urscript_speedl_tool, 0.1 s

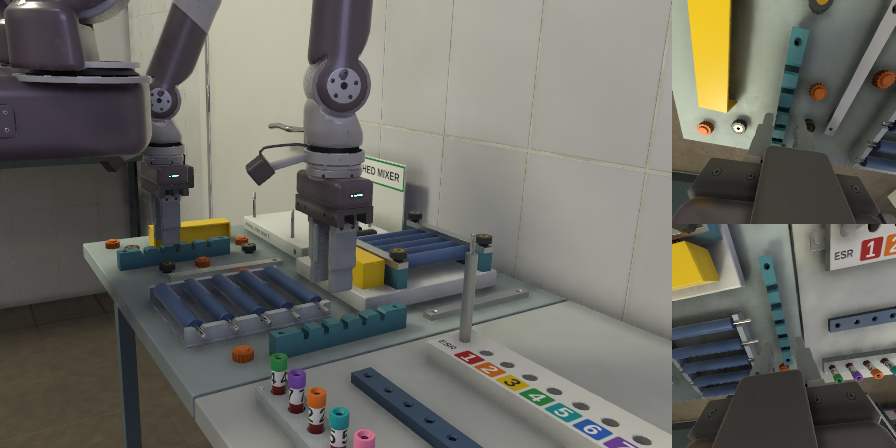R 1 248 699, 0 100 0, 53 0 -85, 31. L -276 289 1000, 0 100 0, 56 0 -83, 31. Base. Camera 339, 1 25 97, 100 -3 0

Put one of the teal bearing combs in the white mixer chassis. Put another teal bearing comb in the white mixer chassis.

speedl(in_tool([0.008, 0.002, 0.003, 0.00, 0.00, 0.00]), a=5) # right
rq_move(170) # right
speedl(in_tool([0.007, 0.003, 0.002, 0.00, 0.00, 0.00]), a=5) # left
rq_move(171) # left
set_base([0.000, 0.000, 0.00])
